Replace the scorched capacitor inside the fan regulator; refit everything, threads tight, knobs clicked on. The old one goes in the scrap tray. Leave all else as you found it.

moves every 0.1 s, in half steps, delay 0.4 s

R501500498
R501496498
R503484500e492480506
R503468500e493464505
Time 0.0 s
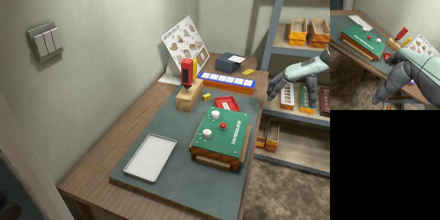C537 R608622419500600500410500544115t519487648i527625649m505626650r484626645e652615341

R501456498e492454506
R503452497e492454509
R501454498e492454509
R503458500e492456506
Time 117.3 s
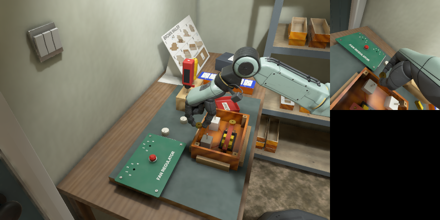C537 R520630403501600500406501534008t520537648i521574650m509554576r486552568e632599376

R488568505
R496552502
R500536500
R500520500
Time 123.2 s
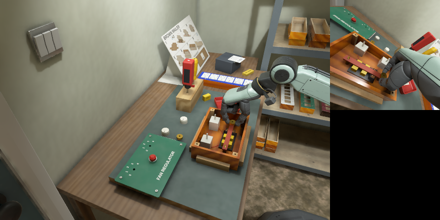C537 R557642417500600500411500546007t520536648i521573650m508552582r486549573e659600365

Rm500501498r500501498
hold
Rm500501499r500501499
hold
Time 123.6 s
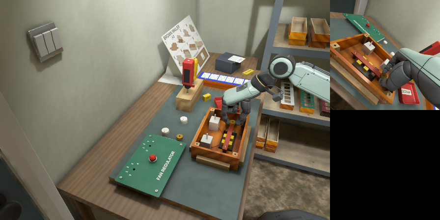C537 R557642417499600500403499523007t520536648i521573650m508553578r486550570e657600366

Rt500509498i501491498
Rt500501500i500500501r500499501
R500500500t500499500i500501500
R500500500
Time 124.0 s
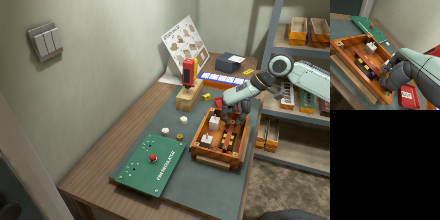C537 R557642417499600500402499518008t520536648i521573650m508554576r486551568e656600366

Rt500500499i500501499
hold
R498500496500506500500
R495498490500520500500
R489496488500530500500
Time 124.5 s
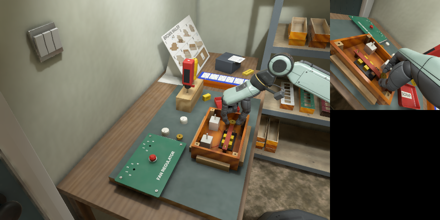C537 R557642418499600500402499518011t520534649i521575650m508554576r486550569e656600366

R478498489500532500500
R485500511500524500500t501501500
R511500549t501502500
R531498550
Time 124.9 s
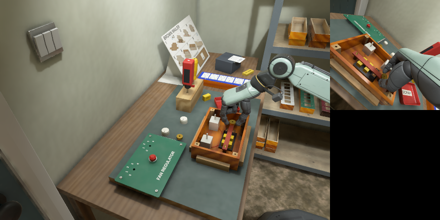C537 R557642417500600500403500525012t520533648i521575650m508554576r486550569e657600366

R535498514502500501500t494508499
R520500467m500499501
R490502431i500502500m500498504r500499505
R468502444m500498505r500499506
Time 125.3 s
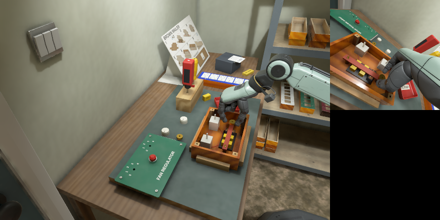C537 R556642421500600500409500541018t524528649i521575650m508554576r486550569e656600366

R465502491t500499500m500498504r500499505
R480500538i500499500m500498504r500499504
R511500567m500501507r500499504
R533500554m500502506
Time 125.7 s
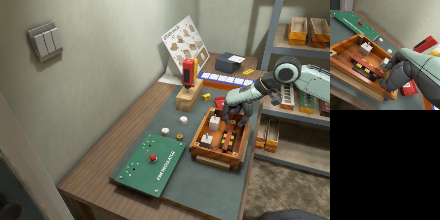C537 R558642413499600500409499541011t520535648i521579650m508552578r486549571e661600364

R535498514t493508499m500502504
R518500466m500501502r500500501
R487500432t500502500m500500502r500500501
R468500444t501500500
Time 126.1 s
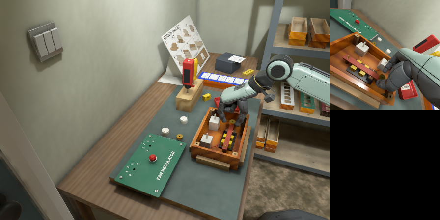C537 R556642421500600500409500541017t523528649i521577650m508551585r486548577e657600366

R468500491
R482500540r500500501
R510500566
R531500553t497501500
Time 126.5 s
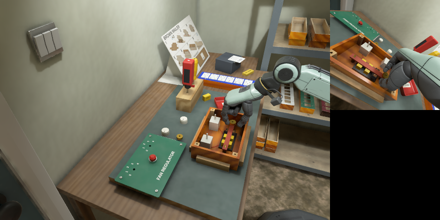C537 R557642413499600500409499541011t519535648i521579650m508552589r486548579e661600364

R535498514t492508499
R518500466
R489500433t500501500
R468500444
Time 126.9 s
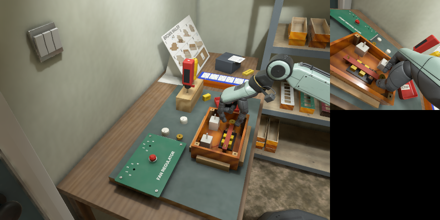C537 R556642421500600500409500541018t524528650i521577650m508552589r486548580e657600366

R465502491
R480500538
R510500566
R531500553
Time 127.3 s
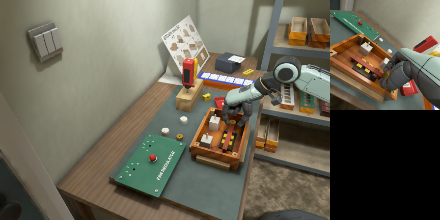C537 R557642413499600500409499541011t519535649i521579650m508552589r486548580e661600364

R537498515t493508498
R520500467
R487500432
R468500444t501500500
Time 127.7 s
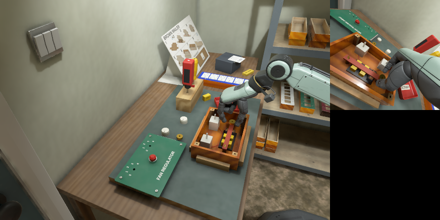C537 R556642421500600500409500541018t523528650i521577650m508552589r486548580e657600366

R467502490
R480500538
R510500566t500499500
R531500553
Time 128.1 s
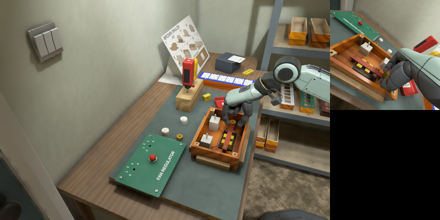C537 R557642413499600500409499541011t519536648i521579650m508552589r486548580e661600364

R537498515t492507499
R520500467t496506499
R489500433t499502500
R468500444t501500500
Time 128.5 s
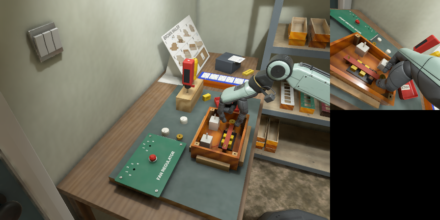C537 R556642421500600500409500541018t524528650i521577650m508552589r486548580e657600366

R465500491
R480500538
R510500566
R522500561
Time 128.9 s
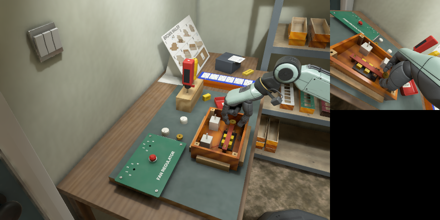C537 R558642413499600500409499541011t518536649i521579650m508552589r486548580e661600364

R513498534t493508499
R502500510t497507499
Rt499502500
hold
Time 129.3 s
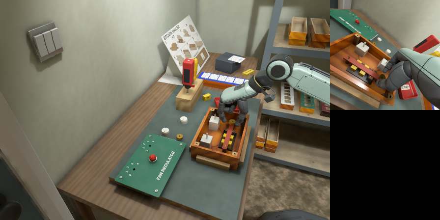C537 R556642421500600500409500541018t523528650i521577650m508552589r486548580e657600366

Rt501499500
R504500498
R516500487
R524500468
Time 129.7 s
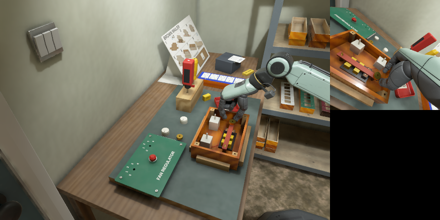C537 R557642424499600500409499541010t519536649i521577650m508552589r486548580e656601367

R504498443
R476500432
R466502466
R469500518
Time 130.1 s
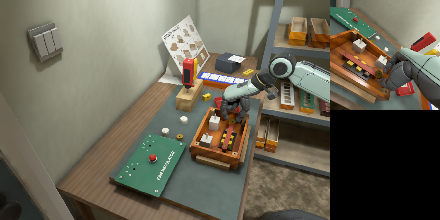C537 R559642422499600500409499541011t519535649i521577650m508552589r486548580e657600365

R493500554
R522500566
R536498535t495504499
R531498492t495508498
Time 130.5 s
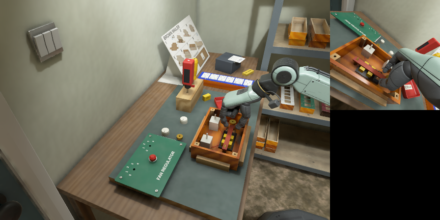C537 R555642413500600501409499541011t519535649i521578650m508552589r486548580e661600365

R504500449t499503499
R476500430t500501500
R466502463t500499500
R470500517
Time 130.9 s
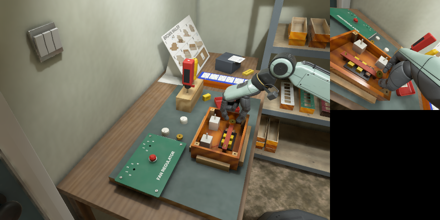C537 R559642421499600500409500541012t520534649i521577650m508552589r486548580e657600365

R495500556
R524500568
R536498535t495504500
R529498491t496508499
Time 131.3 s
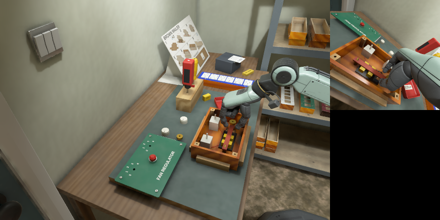C537 R556642412500600501409499541011t519535648i521578650m508552589r486548580e661600365

R504500449t500502500
R477500431
R466500463
R470500517
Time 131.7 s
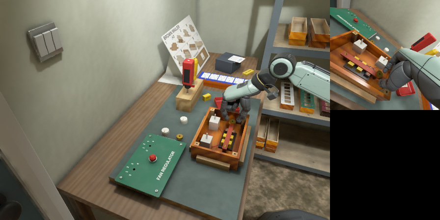C537 R559642421499600500409500541012t519534649i521577650m508552589r486548580e657600365

R495500556
R522500566
R536498535
R529498491t495508498
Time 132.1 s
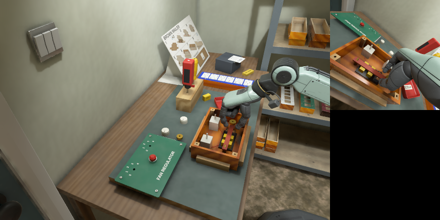C537 R555642413499600501409499541011t519535649i521578650m508552589r486548580e661600365

R504500449t499503499
R477500431t500501500
R467502464
R470500517t501499500
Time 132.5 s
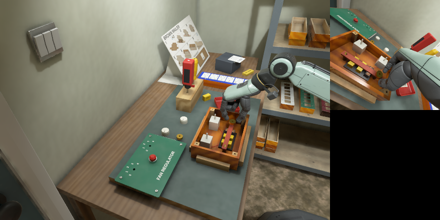C537 R559642421499600500409500541012t520534649i521577650m508552589r486548580e657600365

R495500556
R522500566
R536498535t494504499
R529498491t494508499
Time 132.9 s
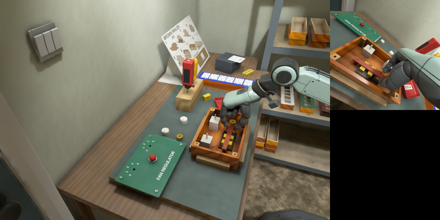C537 R555642413500600501409499541010t519535649i521578650m508552589r486548580e661600365

R504500449t499503500
R477500431t501500500
R466502463t501499500
R470500517
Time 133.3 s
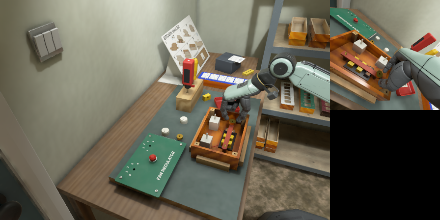C537 R559642421499600500409500541012t519534648i521577650m508552589r486548580e657600365

R495500556
R522500566
R536498535t495504499
R531498492t495508499
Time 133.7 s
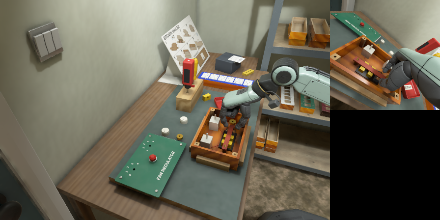C537 R555642413500600501409499541011t519535649i521578650m508552589r486548580e661600365

R504500449t499503500
R476500430t500501500
R466502463t501499500
R470500517
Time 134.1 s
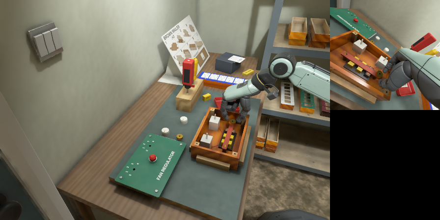C537 R559642421499600500409500541012t519534649i521577650m508552589r486548580e657600365

R495500556
R520500569
R520498551t495504499
Rt495509498
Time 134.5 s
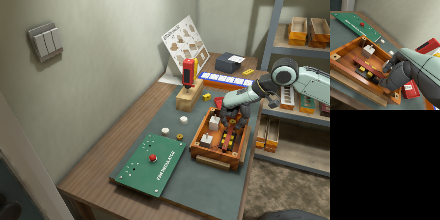C537 R555642413500600501409499541011t519535649i521578650m508552589r486548580e661600365

Rt499504499
Rt500501500
hold
hold
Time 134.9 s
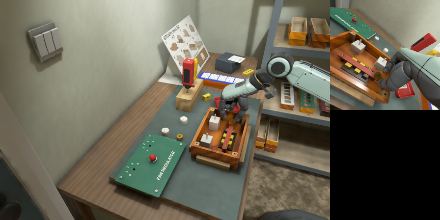C537 R557642424499600500409499541012t520533649i521577650m508552589r486548580e656601366

R517500486t500499500
R527500468
R505500444
R476500432
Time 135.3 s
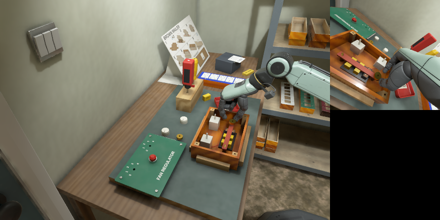C537 R557642424499600500409499541010t519535648i521577650m508552589r486548580e656601367

R466502466
R469500518
R493500554
R522500566
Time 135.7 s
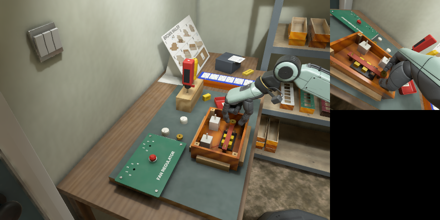C537 R558642415499600500409499541013t519535648i520582651m508552589r486548580e661600364

R536498535t495505499
R530498489t496508499
R504500449t499503500
R476500432t501500500
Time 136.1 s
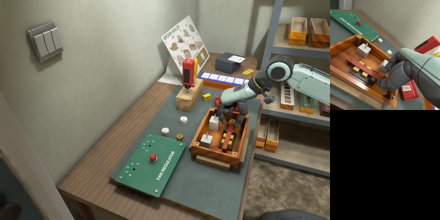C537 R555642419500600500409500541018t524528650i521577650m508552589r486548580e657600366

R464502465t501499500
R470500517
R495500556
R522500566
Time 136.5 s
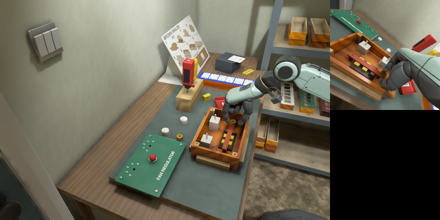C537 R558642415499600500409499541012t519536649i520581651m508552589r486548580e661600364

R536498535t494504499
R530498489t494508499
R506500447t499503500
R476500432t500501500
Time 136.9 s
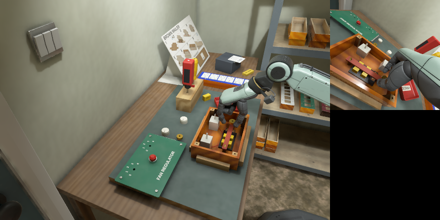C537 R555642419500600499409500541018t525528650i521577650m508552589r486548580e657600366

R466502466
R470500517t501499500
R495500556
R522500566
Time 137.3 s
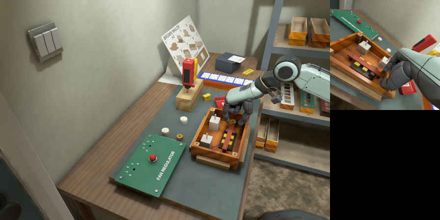C537 R558642415499600500409499541012t518535649i520581651m508552589r486548580e661600364

R536498535t495504499
R530498489t495508498
R504500446t499503499
R476500432t500501500
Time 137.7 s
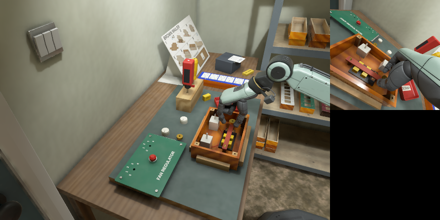C537 R555642419500600500409500541018t525528650i521577650m508552589r486548580e657600366

R466502466
R470500517
R495500556
R522500566
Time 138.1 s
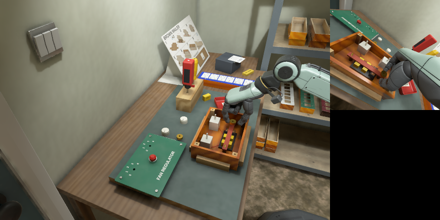C537 R558642415499600500409499541012t519535648i520581651m508552589r486548580e661600364

R536498535
R530498489t495508498
R504500449t499502499
R476500432
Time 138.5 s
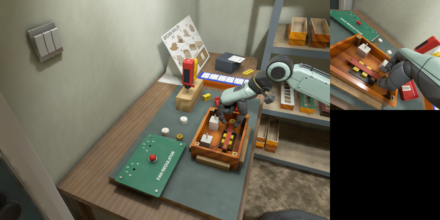C537 R555642419500600499409500541018t525528650i521577650m508552589r486548580e657600366

R464502465
R470500517t501499501
R496500554
R522500566
